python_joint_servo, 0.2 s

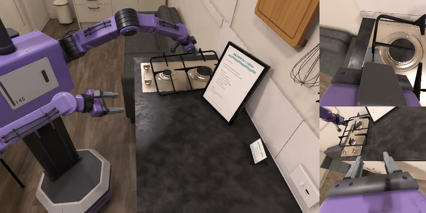R joints 94 20 84 115 48 33 57, 404 193 154, 22 86 -47, 84 -41 -36, 60. L joints 123 25 -64 78 77 -26 -51, 379 831 103, 20 65 -73, 75 -58 -31, 8. Torso joints 750. Camera 922 -185 743, -44 56 -70, 77 63 2
right.servo_j([1.645, 0.357, 1.471, 2.003, 0.832, 0.573, 0.988])
right.gripper.move(0.060)
left.servo_j([2.145, 0.432, -1.124, 1.364, 1.344, -0.454, -0.882])
left.gripper.move(0.008)
torso.move(0.750)

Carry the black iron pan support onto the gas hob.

right.servo_j([1.654, 0.374, 1.469, 2.016, 0.854, 0.568, 0.978])
left.servo_j([2.229, 0.616, -1.050, 1.264, 1.419, -0.480, -1.089])
left.gripper.move(0.000)
